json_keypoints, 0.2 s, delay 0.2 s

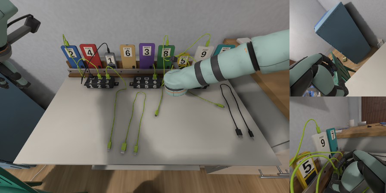R 677 -204 70, 82 -2 -58, 1 -100 5, 5, tips 15 26 90, 17 50 91, 5 37 53. L 445 325 212, 0 -1 -100, 0 -100 1, 15, tips 14 -20 90, 14 -59 92, 5 -37 62. Base. Head 0 33. Camera 241 1 432, 63 0 -78, 0 -100 0
{"right": {"points": [578.6, -200.9, 139.3, 676.4, -191.3, 69.5, 676.6, -215.9, 70.6], "thumb": [14.7, 26.3, 90.3], "index": [17.2, 49.7, 91.4], "middle": [5.4, 37.5, 53.1]}, "left": {"points": [446.0, 325.9, 332.3, 445.4, 307.7, 212.4, 445.5, 342.5, 212.2], "thumb": [14.3, -20.3, 90.4], "index": [14.1, -58.7, 91.7], "middle": [5.3, -36.7, 62.1]}, "base": [0.0, 0.0, 0.000], "head": [-0.001, 0.575]}

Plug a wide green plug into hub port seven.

{"right": {"points": [584.6, -197.2, 127.1, 683.8, -191.0, 59.2, 683.7, -210.9, 60.1], "thumb": [15.8, 36.3, 86.3], "index": [16.2, 40.7, 87.4], "middle": [5.4, 37.5, 53.0]}, "left": {"points": [445.2, 326.0, 332.8, 444.5, 307.7, 212.9, 444.7, 342.5, 212.6], "thumb": [14.6, -20.5, 90.4], "index": [14.8, -59.2, 91.3], "middle": [5.3, -36.8, 62.0]}, "base": [0.1, 0.2, 0.000]}
